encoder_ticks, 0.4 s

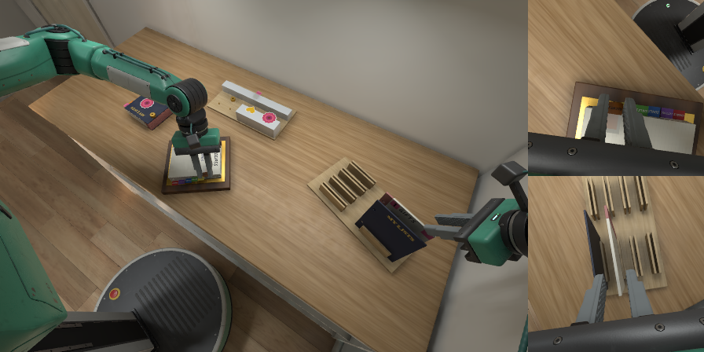R joints 74 58 -71 67 -73 84 -75, 677 -461 188, 7 46 -89, 99 -16 -1, 24. L joints 65 32 -84 106 89 -76 -61, 460 29 73, -27 -31 -91, -75 66 0, 18. Torso joints 664. Base. Camera 344 -337 659, 33 36 -87, 70 -71 -3
2889,2712,1244,2809,1215,3008,1195,24,2793,2409,1092,3255,3060,1181,1356,18,664,0,0,2048

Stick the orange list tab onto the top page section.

2851,2706,1243,2797,1215,2973,1163,24,2782,2404,1084,3247,3043,1190,1352,16,664,0,0,2048
